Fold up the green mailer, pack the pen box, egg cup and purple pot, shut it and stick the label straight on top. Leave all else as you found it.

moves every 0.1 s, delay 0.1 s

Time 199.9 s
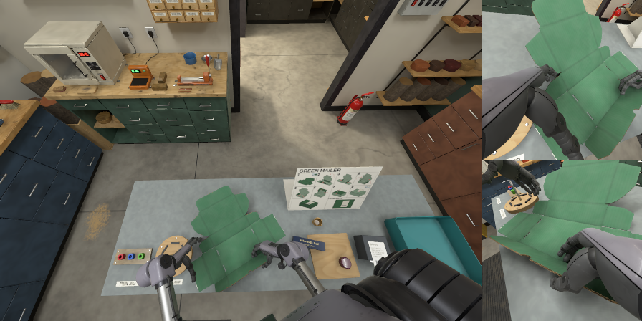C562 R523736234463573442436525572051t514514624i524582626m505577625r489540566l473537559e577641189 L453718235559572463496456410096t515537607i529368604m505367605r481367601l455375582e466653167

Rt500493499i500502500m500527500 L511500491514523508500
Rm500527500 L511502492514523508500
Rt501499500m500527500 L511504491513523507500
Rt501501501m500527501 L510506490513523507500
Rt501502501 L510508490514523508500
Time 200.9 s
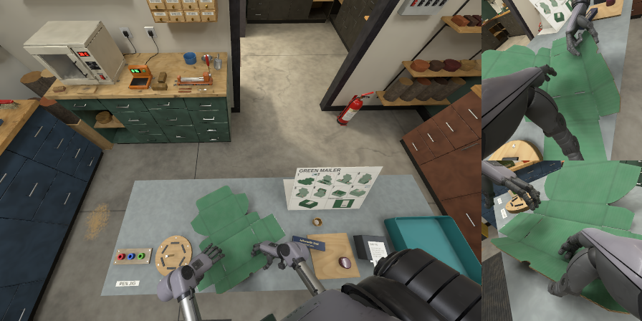C562 R523736233463572442435524572060t515508624i524584626m505583624r489540566l473537559e577641189 L464728224505598482427491432096t515537607i529368604m505367605r481367601l455375582e485648160

L509522489513523508500
Rt501502500 L509524489513521507500
R499503500498498499500 L507523490508513504500
R500501499498497499500t501502500 L505520491503505502500
R501502497498497499500t500502500 L504512492501501501500
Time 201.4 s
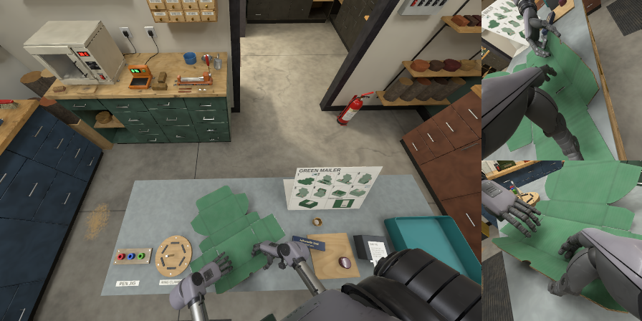C562 R523735233464572441434525571063t515509624i524584626m505590626r489540566l473537559e577641190 L468741219492600500411493455096t515537607i529368604m505367605r481367601l455375582e488647158

R502504495m500520499 L504505492
R503505491t500505500i500498500m500504500 L505502490
R505505487t500511500i500495500m500493500r500500497l500501498 L505500489
R507505483t501517498i499491499m500486499l500500497 L506500487
R509505481t501515498m500484499r500500497 L507500486
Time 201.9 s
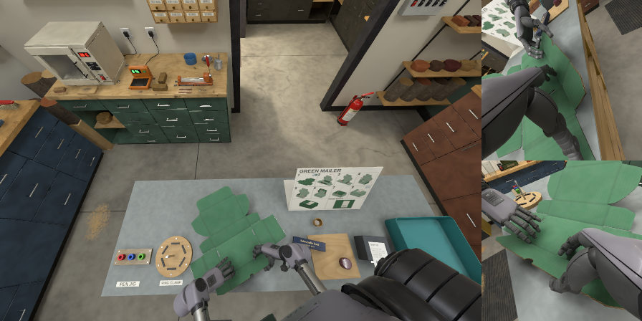C562 R525735229464572441433525570048t516521624i523579625m505588625r489540564l473538557e579639187 L471742213492600500411493455096t515537607i529368604m505367605r481367601l455375582e490645154

R509503484t500508498i500494499m500490499r500500497l500500498 L508500487
R508502486t499501500i500498500m500494500r500500497l500500498 L507500489
R505502489t499497501i500501501m500496500r500500497l500500498 L504500493
Rt499496501i500503501m500497500r500500497l500500498
Rt500496500i500503500m500498500r500501498l500501499 L497500504
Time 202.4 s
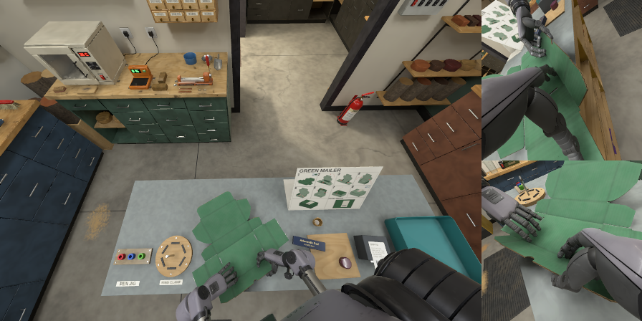C562 R528736224465572440433526570043t515522624i523576625m505585625r489540559l473538554e580637185 L473742209492600500411493455096t515537607i529368604m505367605r481367601l455375582e492643151

Rt500497500m500499500r500502500 L496501507
Rt500497500i500502500r500501502l500501501 L497506505
R501501499500500500500r500500503l500500502 L499510501
R499498503501501502500t500498500r500499503l500500502 L500508499
R496495508502502505500m500500501l500499502 Lm500501502
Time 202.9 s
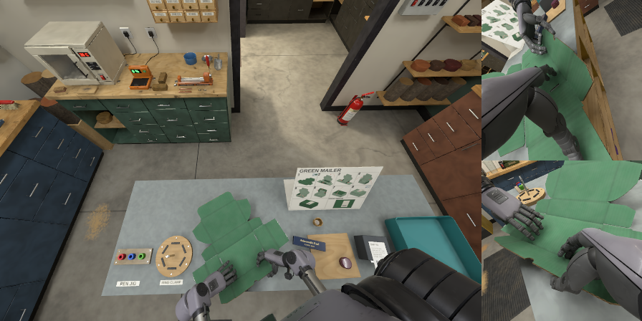C562 R528735225464572441433525570049t515518624i523578625m505584625r489541561l473538555e581637185 L472744210493600501411494455096t515537607i529367603m505365603r481367601l455375582e490645153

R493495513504502506500t500495500i500502500m500496500r500499505l500499504
R492497516504502505500t500492500i501506500m500499500 Li500501501m500502503
R491501516503502503500t500493500m500501500 L500503499m500502504
R492505515501500500500t500497500 Li500501502m500503505
R494508511497498496500t500501501 Lm500504504
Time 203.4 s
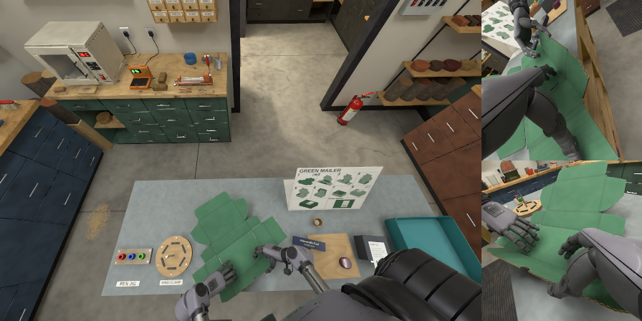C562 R523735232457572445434516573065t515504624i524584625m505584625r489540566l473537559e581640189 L472744211494600502411496455096t515537607i529367604m505364604r481367601l455375582e489645153

R496509506495497493500t500503501 Lm500505504
R498509502496497494500t500505501 Li500502501
R500511499497498496500t500509501 L500503497i500502501m500506504
Rt499511501 L500498498
Rt498512501m500506503 L500492498m500507505
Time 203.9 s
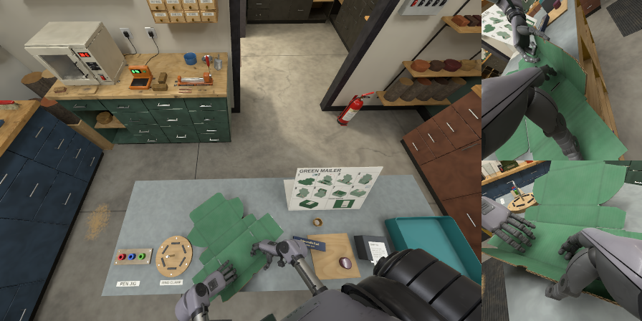C562 R521737235463572440433524570062t517504624i524584625m505579622r489540566l473538559e577642192 L472744211494600501411495455096t515537607i529368605m505366605r481367601l455375582e489645152

Rt498511500m500508504 L499486501
Rt498509500m500510504 L495481506499500501500i500499499m500500499
R504509497t498507500m500511505 L489474514497496500500m500497497
Rm500512505 L484469520494491499500m500496497
Rm500513505 L483472517490484498500
